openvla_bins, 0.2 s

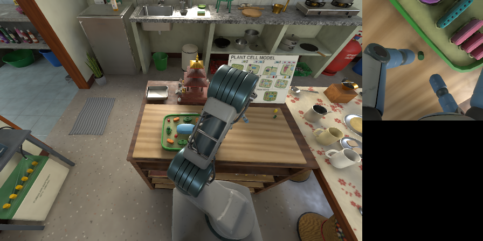R 239 11 815, -8 60 80, -4 -80 60, 39, tips 0 -29 158, 124 0 138, 0 29 158, -124 0 138. Base. Camera 742, 0 -60 -80

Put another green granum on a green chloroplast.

128 131 131 128 127 128 63 128 128 128 128 128 128 128 128 128 128 128 128 128 128 128
